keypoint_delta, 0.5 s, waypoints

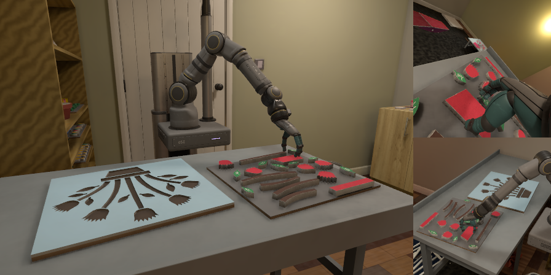R 300 279 894, 0 100 0, 41 0 -91, 54, tips 13 6 104, 18 73 105, 4 74 105. Base. Camera 329, 0 24 97, 100 2 0

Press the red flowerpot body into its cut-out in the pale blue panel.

R501508498496500506499501498t500499500i500500500m500500500 B500500500
